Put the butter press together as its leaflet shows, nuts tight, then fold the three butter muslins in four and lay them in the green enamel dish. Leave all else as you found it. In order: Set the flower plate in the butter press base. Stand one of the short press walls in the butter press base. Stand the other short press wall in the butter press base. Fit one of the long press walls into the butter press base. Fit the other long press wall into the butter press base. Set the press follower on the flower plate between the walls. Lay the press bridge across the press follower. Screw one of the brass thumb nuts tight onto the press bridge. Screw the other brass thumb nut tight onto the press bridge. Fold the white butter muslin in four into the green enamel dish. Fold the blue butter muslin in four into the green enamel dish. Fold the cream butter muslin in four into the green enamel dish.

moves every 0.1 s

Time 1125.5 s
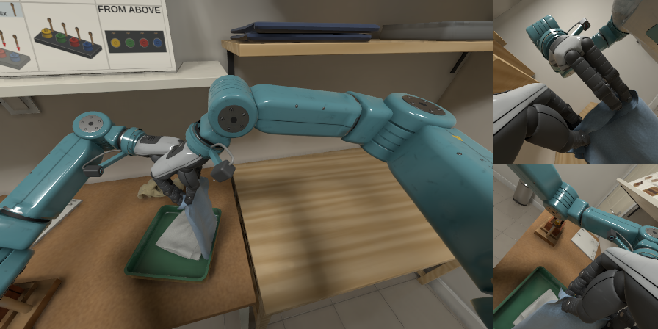C538 R465567307496600500400496506000t515536624i520548625m504547625e562530314 L466567326556583497418556505000t516462626i521447626m505451626e399568271 E488538

R484511501500501499500 L485510502500500502500
R484511501 L484510502500500503500
R484512500500500498500 L484511501500500503500
R484512501 L484510502500500504500
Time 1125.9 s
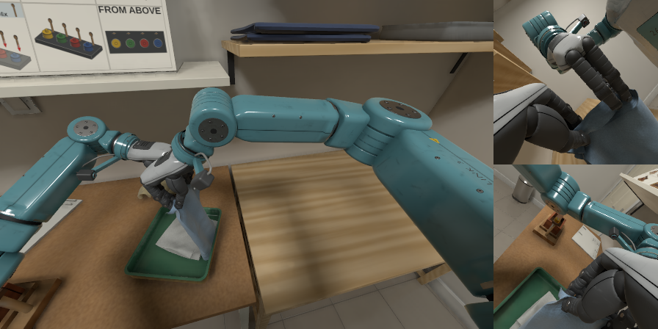C538 R458572307498600500400498507000t515536624i520548625m504547625e555532314 L459572327553585497416553505000t516462626i521447626m505451626e397567269 E488538

R483511501500500498500 L484510501500500504500
R483511501 L485510501500500503500
R484511500500500499500 L484510501500500503500
R484511500 L484510502500500503500
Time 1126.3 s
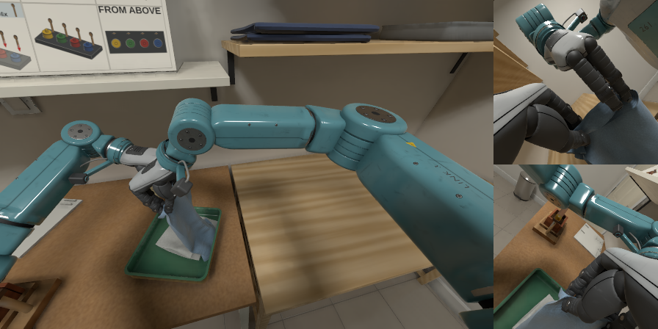C538 R451576308500600499400500507000t515536624i520548625m504547625e547534313 L452576327549587497413549505000t516462626i521447626m505451626e395567268 E488538

R483510501 L484509501500500503500
R483511501e484502497 L484510501500500503500
R484511501 L484509501500500503500
R485509500 L486508501500500503500
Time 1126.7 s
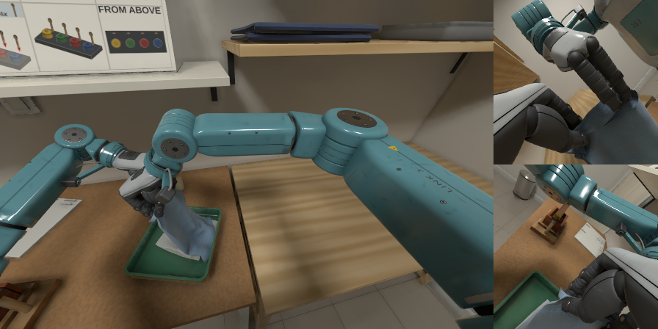C538 R444581308500600499400500507000t515536624i520548625m504547625e540535312 L445581328545589497411546505000t516462626i521447626m505451626e394567267 E488538

R487508500 L488507501500500503500
R490506500 L490505501
R493504500 L493503501500500501500
L496502501
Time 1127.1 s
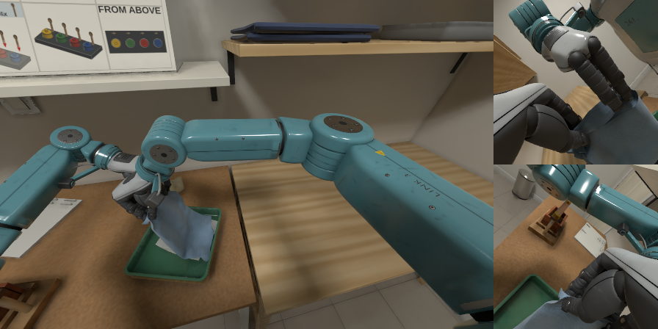C538 R440583308500600500400500507000t515536624i520548625m504547625e536537311 L441583328543590497410543505000t516462626i521447626m505451626e393566267 E488538

R499501500
hold
hold
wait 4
R500500499 L500499499
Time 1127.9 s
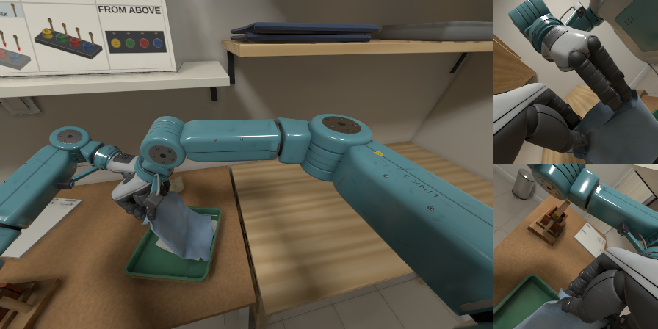C538 R439583308500600500400500507000t515536624i520548625m504547625e536537311 L441583328543590497410543505000t516462626i521447626m505451626e393566267 E488538

R500500498 L500498498
R500499496 L500498497
R500498495 L501498496500501501500
R501498494 L501497495
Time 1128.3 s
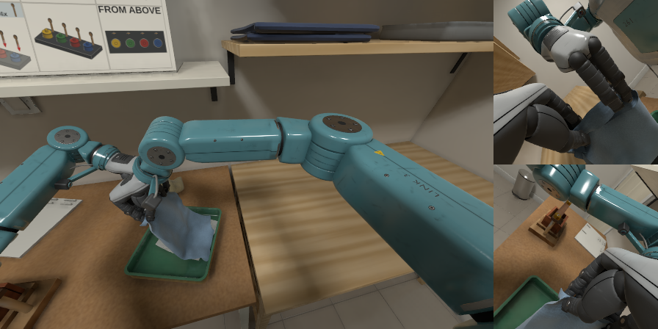C538 R439583307500600500400500507000t515536624i520548625m504547625e536537311 L441583327542591497410542506000t516462626i521447626m505451626e392567266 E488538

R501497493 L500497494
R500497493 L500497493
R500498493 L500497493
R500499492 L500498493
